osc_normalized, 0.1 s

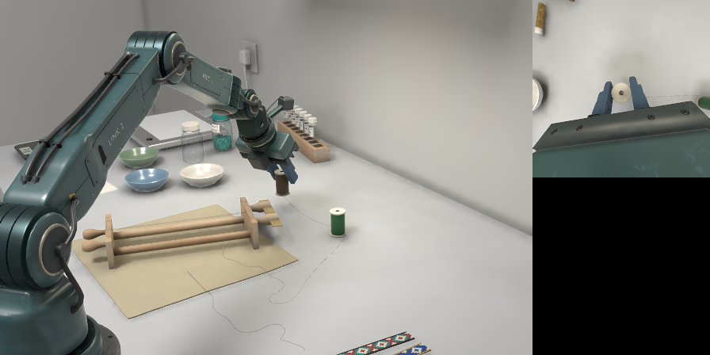R 692 -277 872, 48 -32 -82, -56 -83 0, 29. Camera -715 -297 1392, 94 4 -35, 2 -100 -5

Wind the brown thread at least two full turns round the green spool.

[-0.116, -0.037, -0.004, 0.000, 0.000, 0.000, 0.58]
